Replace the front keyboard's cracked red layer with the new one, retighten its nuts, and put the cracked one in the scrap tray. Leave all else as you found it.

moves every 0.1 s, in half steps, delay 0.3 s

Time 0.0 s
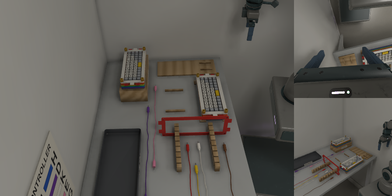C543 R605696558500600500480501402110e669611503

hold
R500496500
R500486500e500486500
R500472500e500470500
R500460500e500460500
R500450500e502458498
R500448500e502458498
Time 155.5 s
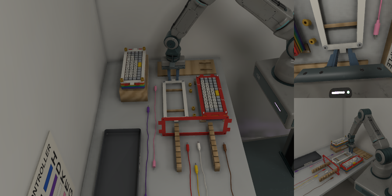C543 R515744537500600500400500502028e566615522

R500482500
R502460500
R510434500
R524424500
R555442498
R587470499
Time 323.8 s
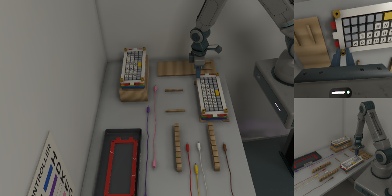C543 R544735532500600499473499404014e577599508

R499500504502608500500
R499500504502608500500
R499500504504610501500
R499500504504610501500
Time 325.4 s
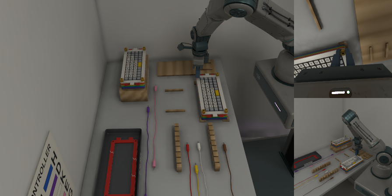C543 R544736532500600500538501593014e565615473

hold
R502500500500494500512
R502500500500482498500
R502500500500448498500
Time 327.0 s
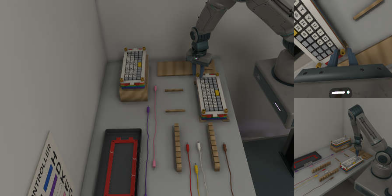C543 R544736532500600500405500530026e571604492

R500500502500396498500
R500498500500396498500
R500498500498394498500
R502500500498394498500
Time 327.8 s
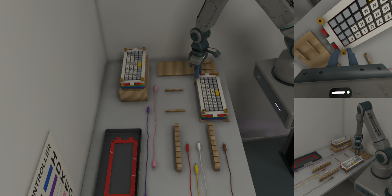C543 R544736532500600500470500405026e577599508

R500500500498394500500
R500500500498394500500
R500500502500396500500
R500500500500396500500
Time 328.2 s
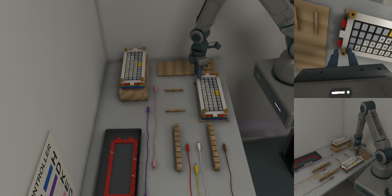C543 R544736532500600500546500411026e580598516

R500498498500394500500
R500500500500394500500
R500500500500396498500
R500500500498396498500e510504530
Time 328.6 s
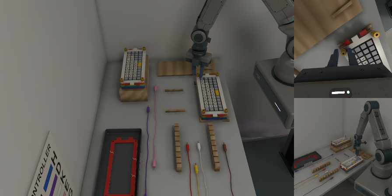C543 R544735532500600500595500470026e583598523

R500500500498394500500
R500500500498394500500
R500500498500396500500
R500500500500396500500
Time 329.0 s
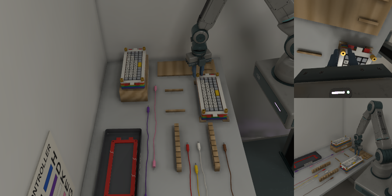C543 R544735533500600500589500546026e585599530

R500500500498402500500
R500500500498438500500
R500500500500478500500
R500500498
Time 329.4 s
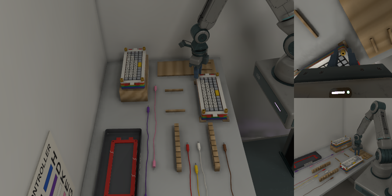C543 R544735533500600500531500595026e589601538

hold
R500500500500500500474
hold
hold
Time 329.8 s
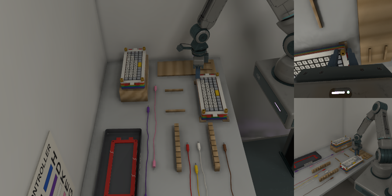C543 R544735533500600500512500599026e589601539

hold
R500500500500504500500
R500500500500524500500
R500500500500548500500
R500500500500576500500
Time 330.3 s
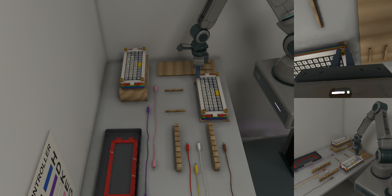C543 R544735533500600500513500599013e589601539

R500500500502598500500
R500500500502608500500
R500500500502610500500
R500500500502610500500
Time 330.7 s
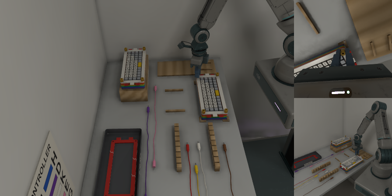C543 R544735533500600499545500590013e588600536

R500500500502610500500
R500500500502610500500
R500500500500610500500
R500500500500608500500e484498459
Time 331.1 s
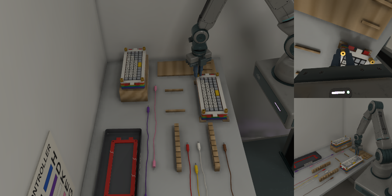C543 R544735532500600500598500519013e584599526

R500500502502608500500
R500500502502610500500
R500500502500610500500
R500500502502610502500
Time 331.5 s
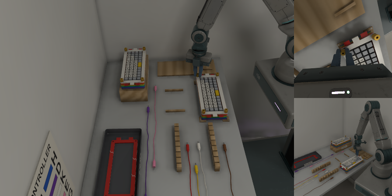C543 R544735532500600500587500451013e582598520

R500500502502610502500
R500500502502608500500
R499500504502608500500
R499500504502610502500
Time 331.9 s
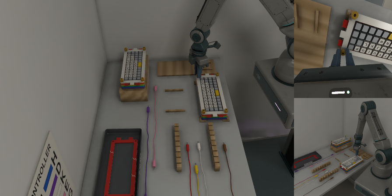C543 R544736532500600500523500403013e579598512

R499500504502610502500
R499500504502610500500
R499500504502610500500
R499500504502610500500
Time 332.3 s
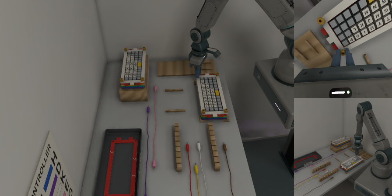C543 R544736532500600499445500416013e576600505

R501500504502608502500
R501500504502608502500e485518451
R502500502502610500500
R502500502502610500500
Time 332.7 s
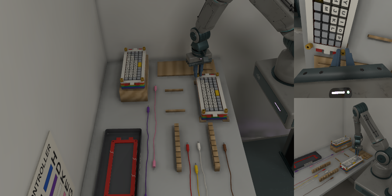C543 R544736532500600499400500493013e572603494

R502500502502610500500
R502500502502610500500
R502500502502610502500
R502500502502610502500
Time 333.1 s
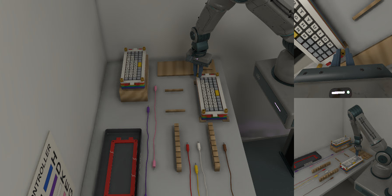C543 R544736532500600499420500560013e570606486

R502500502500612502500
R500500502500612502500
R500500500502604500500
R502500500502566500500e492522472
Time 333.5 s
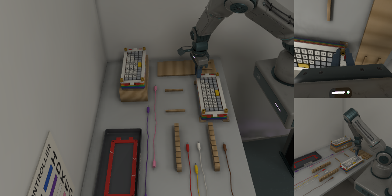C543 R544736532500600499497501600014e566613477

R502500500500524500500
hold
hold
hold
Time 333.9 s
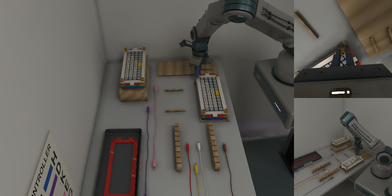C543 R544736532499600500554500584013e565616472

R502500500500502498513
hold
R500500500500500500500
R500500500
hold
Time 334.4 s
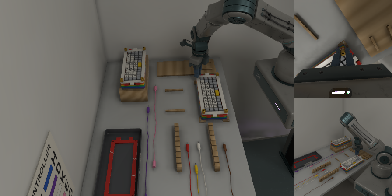C543 R544736532500600500555500584026e565617471

hold
hold
R500478500
R503454496500498500500
R515432484500488500500
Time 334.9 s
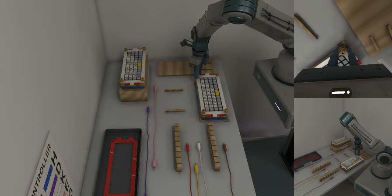C543 R544736532500600500555500584026e565617472

R529418470500476500500
R545414454500462500500
R557420444500452498500
R560428440500450498500
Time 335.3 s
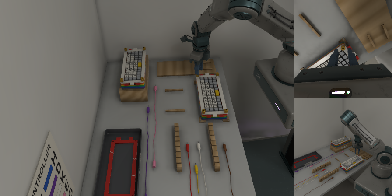C543 R546725530500600500550500587026e575606468

R555434444498452498500
R545450456498462498500
R530466472500474498500
R514482486500488500500
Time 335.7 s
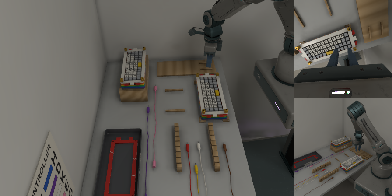C543 R558708518499600500518500598026e601590464

hold
R500500500
hold
hold
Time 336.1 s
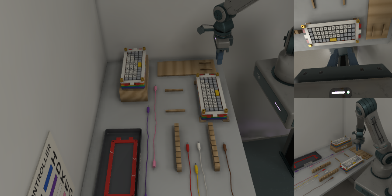C543 R564702513499600500502500600026e611586464

hold
hold
hold
hold
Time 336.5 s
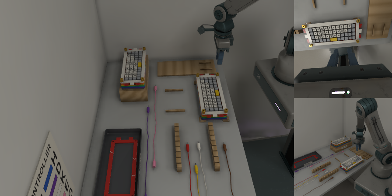C543 R564702513500600500502500600026e610586464

hold
hold
hold
hold
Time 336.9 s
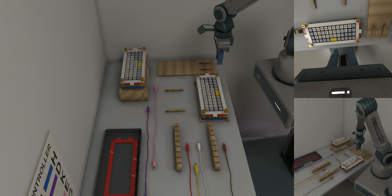C543 R564702513500600500502500600026e610586464

hold
hold
hold
hold
